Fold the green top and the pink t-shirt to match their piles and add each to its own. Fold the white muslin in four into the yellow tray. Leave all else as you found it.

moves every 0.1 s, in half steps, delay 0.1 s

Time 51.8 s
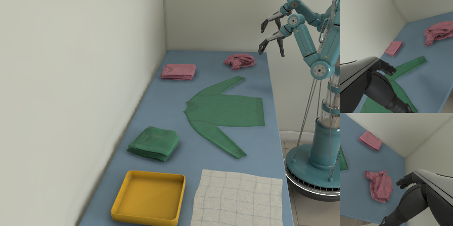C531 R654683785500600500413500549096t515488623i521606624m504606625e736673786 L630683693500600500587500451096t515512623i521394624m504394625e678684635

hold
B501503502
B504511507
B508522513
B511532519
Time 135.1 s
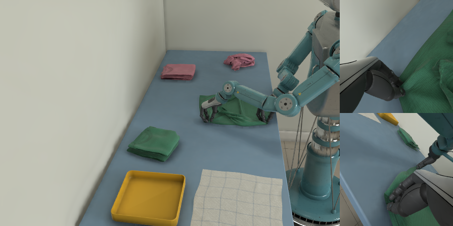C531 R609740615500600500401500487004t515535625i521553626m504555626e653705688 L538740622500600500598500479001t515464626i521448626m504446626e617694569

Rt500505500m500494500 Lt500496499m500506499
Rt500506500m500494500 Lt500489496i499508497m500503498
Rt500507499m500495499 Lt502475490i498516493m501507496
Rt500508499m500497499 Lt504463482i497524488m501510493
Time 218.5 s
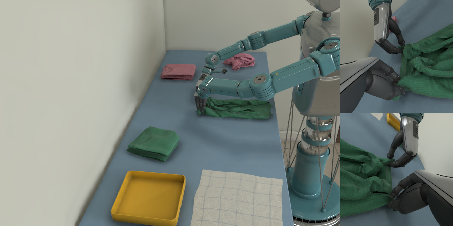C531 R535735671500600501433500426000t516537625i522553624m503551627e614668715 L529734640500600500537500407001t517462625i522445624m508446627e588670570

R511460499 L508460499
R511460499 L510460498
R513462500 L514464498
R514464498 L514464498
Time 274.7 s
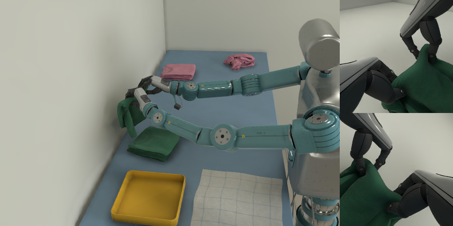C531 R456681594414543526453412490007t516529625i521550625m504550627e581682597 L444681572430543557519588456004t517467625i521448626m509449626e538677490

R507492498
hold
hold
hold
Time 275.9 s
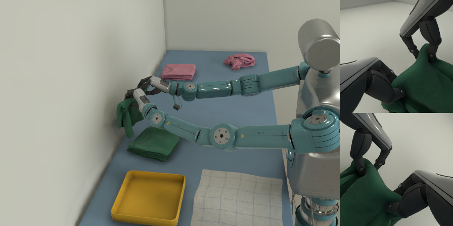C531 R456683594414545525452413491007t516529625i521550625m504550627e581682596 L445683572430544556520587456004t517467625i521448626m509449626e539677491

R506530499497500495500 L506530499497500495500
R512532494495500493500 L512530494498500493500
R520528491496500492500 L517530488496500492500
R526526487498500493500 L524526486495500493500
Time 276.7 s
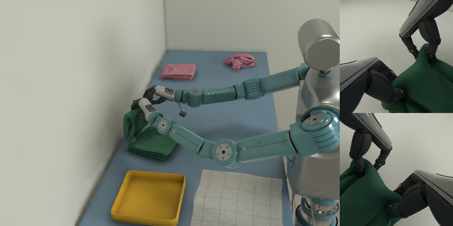C531 R465695590418553523445417495007t516528625i521550625m504550627e587690601 L453695568434553554527583451004t517467625i521448626m509449626e541691479

R528524487498500496500 L528524484498500496500
R527524486498500496500e516514515 L527524486498500496500
R526526487498500496500 L524526486498500496500
R524526486 L524526489498500496500
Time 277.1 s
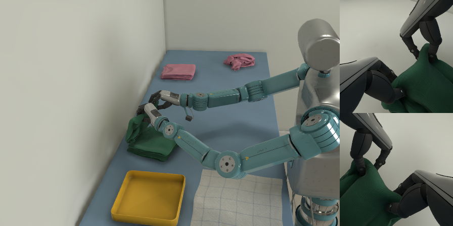C531 R471700587420556522442419496007t516528625i521550625m504550627e591694604 L459700565436555553529582450004t517467625i521448626m509449626e543698473

R522524489498500499500 L523524488498500496500
R520522491498500496500 L519522489
R516518493 L515518491500500497500
R512514494 L511514493
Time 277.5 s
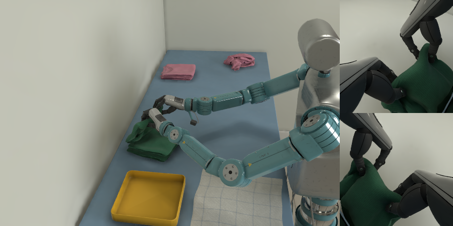C531 R474704585421558522440420497007t516528625i521550625m504550627e594697605 L463704563437557553531581450004t517467625i521448626m509449626e546702470

R505506497
R501502498 L503502500
L500500500
hold
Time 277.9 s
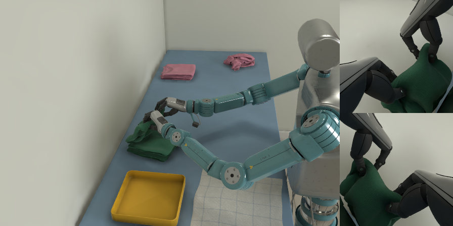C531 R475706584421558522440420497007t516528625i521550625m504550627e595698605 L464706563437558553532580450004t517467625i521448626m509449626e547703469

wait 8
R504504498 L505504497498500499500
R511510496498500499500 L511510496
R516516493 L516516493498500499500
R519520492500500497500 L519520489498500499500
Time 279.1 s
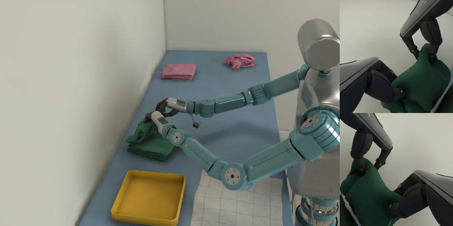C531 R477707584422558521440420497007t516528625i521550625m504550627e596700605 L465707562438558552532580449004t517467625i521448626m509449626e548704468

R522522489500500497500 L520524488500500497500
R523524488498500496500 L523524488500500497500
R524524486 L523524488498500496500
R524526486497500497500e515512504 L524526486
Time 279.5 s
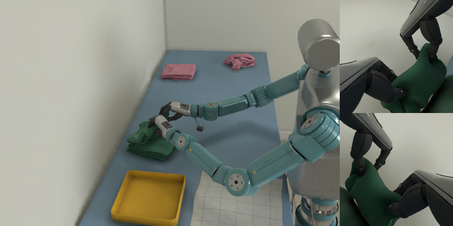C531 R482713581423560521438421498007t516528625i521550625m504550627e599703606 L470713559439560552534579448004t517467625i521448626m509449626e551708464

R523526488497500497500 L524526489498500496500
R524526489498500496500 L524526489
R524526489498500496500 L523526488498502496500
R523526488498500496500 L523526488498502496500
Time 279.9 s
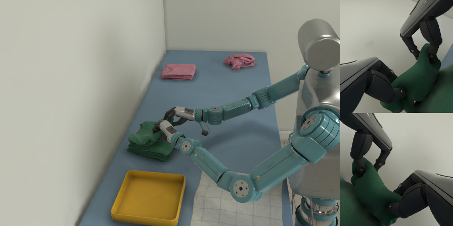C531 R486717579424562520437423499007t516528625i521550625m504550627e602706606 L475717557440562551535578448004t517467625i521448626m509449626e555712461

R520526488498500496500 L522524489497500495500
R518522491498500496500 L519524489
R516518493497500495500 L515518491498500496500
R512514494 L511514493498500496500
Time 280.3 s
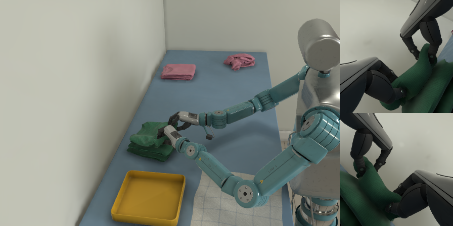C531 R491722577426564519434424500007t516528625i521550625m505550627e605708606 L479722555442564550537576446004t517467625i521448626m509449626e558714458

R505508497500500497500 L505508497
L503504500498500499500
R501502498
hold
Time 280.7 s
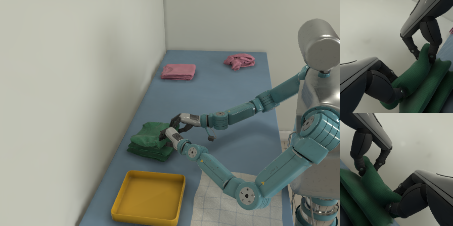C531 R492724576427566519433425501007t516528625i521550625m505550627e605708606 L480724554443566550538575446004t517467625i521448626m509449626e558715458

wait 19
R500498500
Rt503536486i498481491m500490494 L500500500498500499500t501469487i498519491m496510495
R500496500498500499500t501517494i500502499m500505497 L500496500t499488496i500501498m496496499
R500496500t499498499i500517501m500517499 L500494500t498507500i500484500m497482500
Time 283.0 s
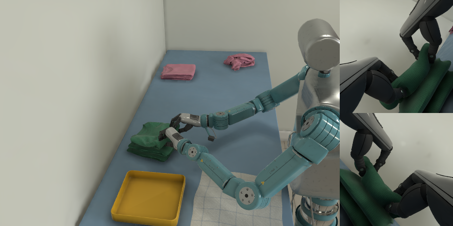C531 R492723576427566518433426501009t516530625i521554626m503554626e605708606 L480723554444566549539574445006t517467624i522445626m504446626e558714458

R499494502500500497500t499492499i500521500m501520499 L500494500500500497500t498513500i499481500
R499492502500500497500t499488500i500520498m501517499 L500494500t498515500i499481498m500483499
R500492500t500490500m501511499 L500492500498500499500t499509500m500491500
R500494500498500499500t500497500i500504499m500504500 L500494500498500499500t500502500i500497499m500496500
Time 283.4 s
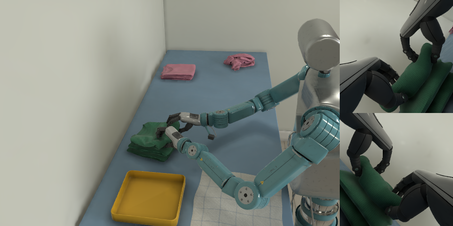C531 R492722576428567518432427501039t515520624i521574625m504573625e605707607 L480722554444567549540573445038t515480624i521426625m504428625e557713457

R500494500t500501500i500499500m500500501 L500494500
R500494500500500497500i500497501 L500494500500500497500i500502501
R500494500 L500494500
R500496500498500499500
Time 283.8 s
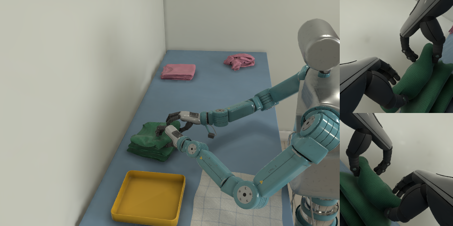C531 R492721576429568518431428502038t515520624i521573625m504573626e604707607 L480721554445568549541572445038t515479624i521427625m504427625e556712457

L500498500
hold
hold
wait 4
R498502499
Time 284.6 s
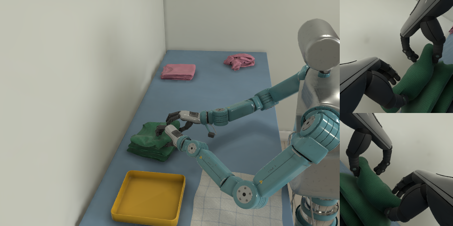C531 R492721576429568517431428502038t515521624i521573626m504573626e604707607 L480721554445568549541572445037t515479624i521427625m504427625e555712456

hold
hold
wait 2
R509498495 L508500496498500499500
R520498491 L518500491
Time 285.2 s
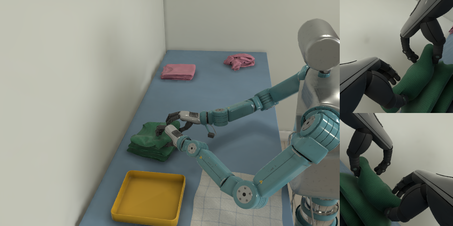C531 R492721575429568517431428502038t515521624i521573626m504573626e605707607 L481721554446569548541572444037t515479624i521427625m504427625e556712456

R530500485500500497500e512502510 L528500484498500499500
R533500481e512502510 L533500481500500497500
R538498479497500495500 L540496479498500496500
R542494480496500492500 L543494478495500493500
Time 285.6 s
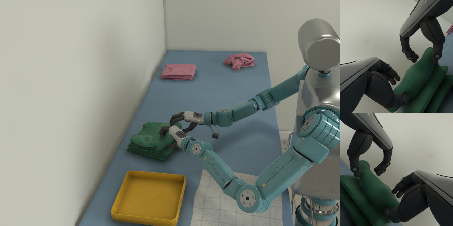C531 R498721572430569517430429502037t515521624i521573626m504573626e608708609 L487721551447570548542571444037t515479624i521427625m504427625e559715451

R543488478495500491500 L542488477495500491500
R542484477494500488500 L540482479493500487500e492486465
R536476480493500484500 L536476480493500484500
R532468482491500482500 L532468482491500482500
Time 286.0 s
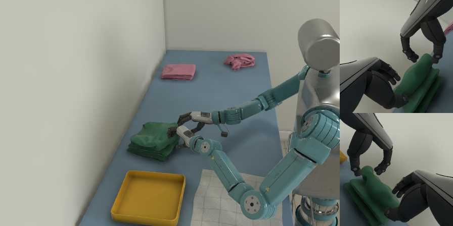C531 R507718568436575514424435505037t515521624i521573626m504573626e609708611 L496718546452576545547565441037t515479624i521427625m504427625e558712444

R530462485491500482500 L530464485491500482500
R527460486493500484500 L527460486493500484500
R521458486493500487500e478480505 L522460489493500487500
R516460490494500488500 L516460490493502489500
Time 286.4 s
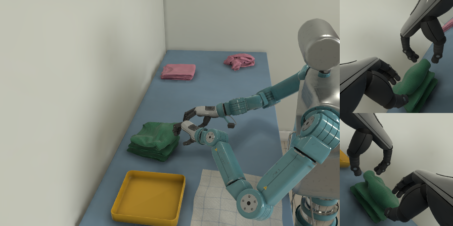C531 R514710564446584509417445509037t515521624i521573626m504573626e606705612 L503710542462584540555555437037t515479624i521427625m504427625e554708442

R512468494495500491500 L511466493495502491500
R508476496496500492500 L508474496496500492500
R504486498 L504486498
R500494500498500499500
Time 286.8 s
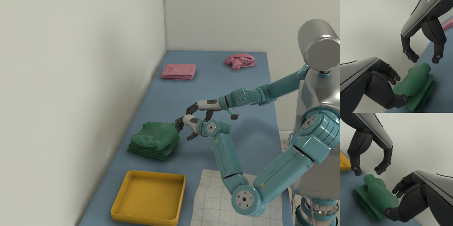C531 R516705563451587507414450511037t515521624i521573626m504573626e603702612 L505704541467587537558550435037t515479624i521427625m504427625e550704442

hold
R500500500
hold
R497500503 L496500502498500499500
R490498510500500497500 L486496504500500497500
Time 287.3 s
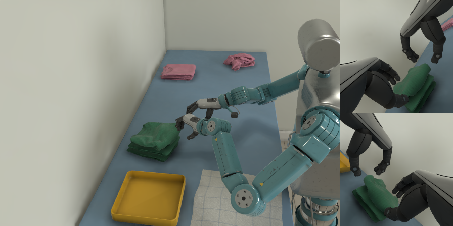C531 R516704563451587506414450511037t515521624i521573626m504573626e603702612 L504704541467587537558549435037t515479624i521427625m504427625e550704443

R481496521498500496500 L475496506498500496500
R474494526497500495500 L465496508497500495500
R469494532497500495500 L458496510497500495500
R465496534496500492500 L453496511496500492500
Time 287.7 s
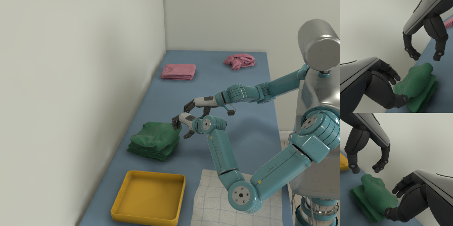C531 R511703568454589504412454512037t515521624i521573626m504573626e602700613 L498703543470589535560546434037t515479624i521427625m504427625e546701446

R461496535495500491500 L447496511495500491500
R455498533495500491500e482472506 L445498514495500491500
R454502532495500491500 L448504517495500491500
R453510529493500489500 L450510521496500489500
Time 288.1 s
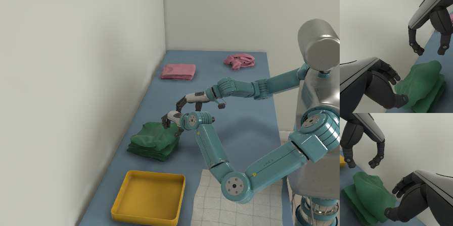C531 R504703574460591502409460513037t515521624i521573626m504573626e598694614 L488703545476592532562540433037t515479624i521427625m504427625e541696452

R454518525493500489500 L451518522494500488500
R454524522493500489500 L456524523493500489500
R462532518496500489500 L465532521495500491500
R473542514496500489500 L475542516495500491500
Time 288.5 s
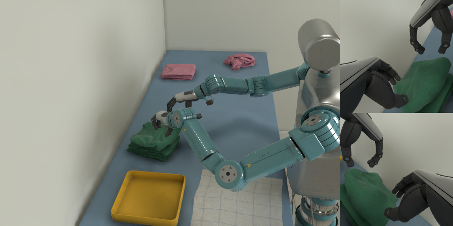C531 R494708579467595497406468515037t515521624i521573626m504573626e594691611 L479707550484595528565532431037t515479624i521427625m504427625e538691461

R484550507495500491500 L484548510495498491500
R492552504495500493500 L491552505496498492500
R496550502 L496550502498500496500
R499544502 L498546499
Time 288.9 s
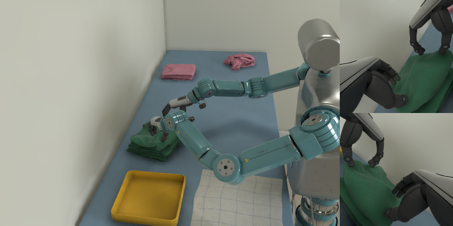C531 R492718581473596494405475515037t515521624i521573626m504573626e593693609 L476718552490596525567525430037t515479624i521427625m504427625e539692465

R500538500 L500538500
R500530500 L500530500
R502522501 L502522501e501502498
R500512500 L500512500
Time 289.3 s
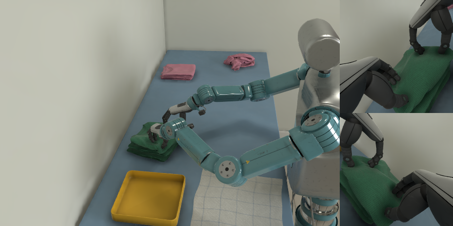C531 R491725581473596494405474515036t515522624i521573626m504573626e595696608 L476724552490596526567526430036t515479624i521427625m504427625e540694465

hold
R499510502500500497500t500498501 L498510499
hold
Rt501497501
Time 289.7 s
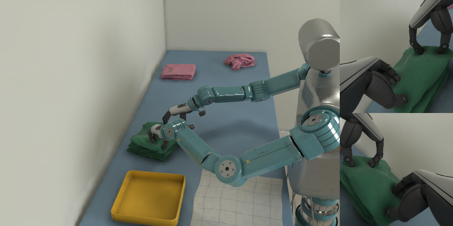C531 R492725581474596494404475515035t515523624i521573626m504573626e594695608 L476725552490596525567526430036t515478624i521427625m504427625e540694465

hold
Rt500496501 Lt499502500
R500504500t500496500 L498504499
R499492502502502501500 L498492499
R500478503t500496500 L497478497
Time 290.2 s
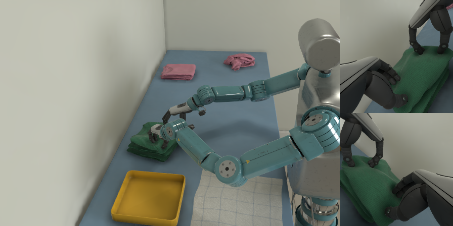C531 R492724581474596494404475516037t515521624i521573626m504573626e594695608 L476724551490596525567525430036t515479624i521427625m504427625e540694465

R500460503t500496500e496482515 L497460497500500503500t499502501
R504448501502500504500 L501446496502500504500
R509440495503500505500t500501500 L508438493503500505500t500499500
R519438489503500505500 L518438491505500507500
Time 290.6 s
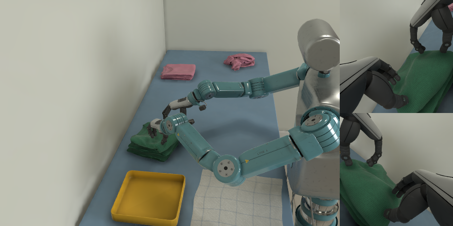C531 R492714581471596496405472516040t515518624i521573626m504573626e594692611 L477714551488596526567528431038t514480625i521427625m504427625e538691463

R528438487502498507500t500503500 L527440486504500508500
R536446488502498507500 L535446479502498507500
R544454490503496505500 L541454474502496504500
R549460490503494505500 L546460468502494504500
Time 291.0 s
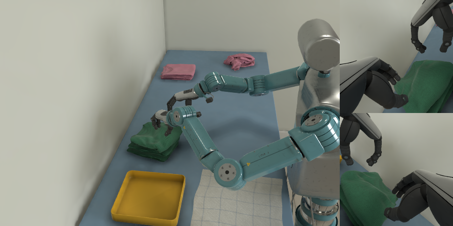C531 R499703578467594497406467514037t515521624i521573626m504573626e596691614 L483702547483594528566532432037t515479624i521427625m504427625e538691456

R553466491502494504500 L547466464502494504500
R555470493502494504500 L547472461502494504500
R556478494503494503500e526496529 L548476459503496503500
R555484495502494501500 L547482458502496501500
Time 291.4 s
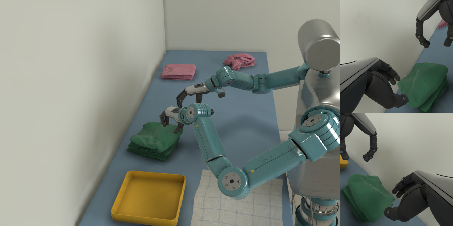C531 R512696577463593498407464508037t515521624i521573626m504573626e601691620 L494695537478593529568536436037t515479624i521427625m504427625e541693447

R551488497502496501500 L544490461500496503500
R545494498502498501500 L538494466500496503500
R537498499502498501500 L530498473
R526500500500498500500 L521498481500498500500
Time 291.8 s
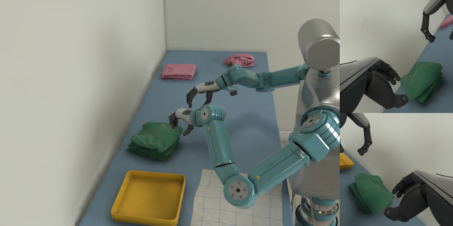C531 R520694576462593498408462506037t515521624i521573626m504573626e606692624 L501694531476592529569538438037t515479624i521427625m504427625e544694439

L512500492
R503500500
hold
hold
L500500500
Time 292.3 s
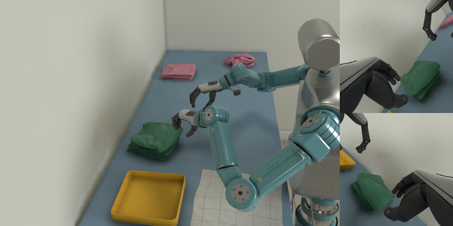C531 R522694576462593497407463506037t515521624i521573626m504573626e607692625 L503694530476593529569538438037t515479624i521427625m504427625e544695438

B500498500
B501493499
B502487497
B503481496
B503475495
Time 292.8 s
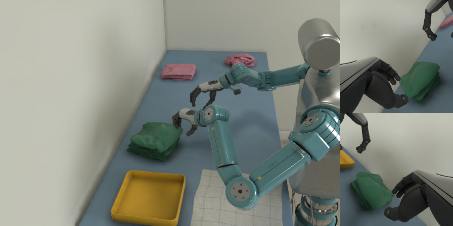C531 R523694581463593498407463506037t515521624i521573626m504573626e609692630 L504694534476592529569538438037t515479624i521427625m504427625e545695444

B504469494
B504464492
B505459491
B506454491
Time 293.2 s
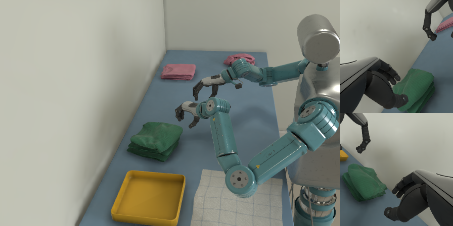C531 R528694597462593498408463508037t515521624i521573626m504573626e616692645 L508694551476593530567538436037t515479624i521427625m504427625e547695461

B507449490
B507445489
B507442488
B507439488
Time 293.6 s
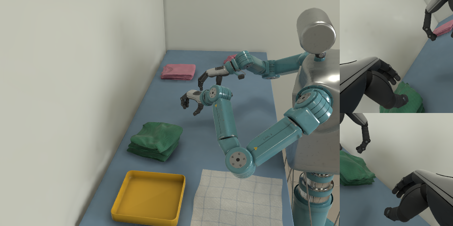C531 R537694623462593499408463511037t515521624i521573626m504573626e626692669 L514694578477593530565538434037t515479624i521427625m504427625e551695487

B508435487
B508432487
B508431486
B509429486
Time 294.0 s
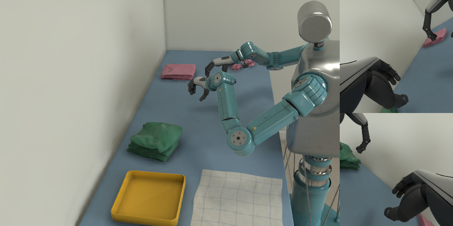C531 R550695659462593501408463515037t515521624i521573626m504573626e640692698 L526694615479593531562538431037t515479624i521427625m504427625e558695520

B509428485
B509427485
B509427485
B509428486
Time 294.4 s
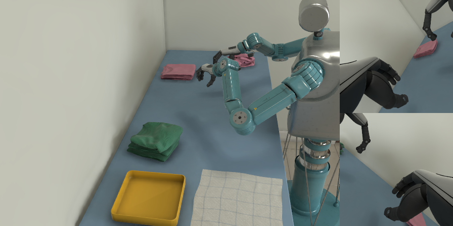C531 R565694694462593503409463520037t515521624i521573626m504573626e656692730 L539694651480593532559538429037t515479624i521427625m504427625e567695555

B508429486
B508430486
B508431486
B508433486
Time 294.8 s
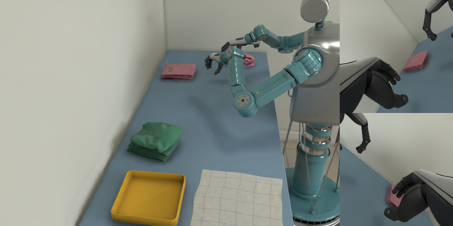C531 R579694723463593504410463523037t515521624i521573626m504573626e674692759 L551694682481593533557538427037t515479624i521427625m504427625e576695588

B508436487
B508440488
B507444489
B506448489
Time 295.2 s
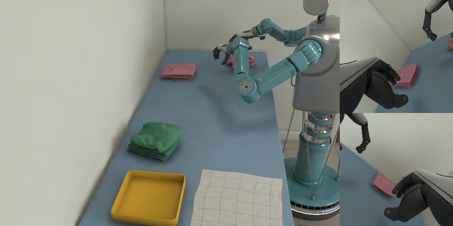C531 R596694756463593506411463527037t515521624i521573626m504573626e690692784 L566694715483593534553537424037t515479624i521427625m504427625e586695616

B506451490
B506456491
B505461492
B504467493
